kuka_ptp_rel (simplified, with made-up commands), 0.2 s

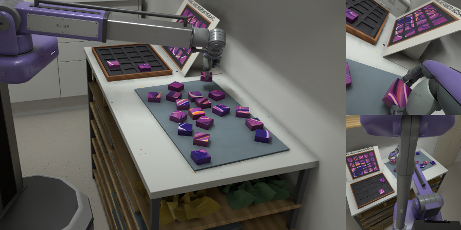R joints -13 86 296 37 -85 -90, 769 285 74, 0 0 -100, -18 98 0, 45, tips 15 18 122, 23 79 124, 6 77 123, -8 28 64, -17 31 56. Torso joints 695. Base. Camera 916 -1380 827, -15 85 -50, 98 20 5

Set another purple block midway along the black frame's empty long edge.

PTP_REL {A1 -0.75, A2 0.30, A3 -25.3, A4 -0.21, A5 3.46, A6 5.22}
GRIP(30.1)
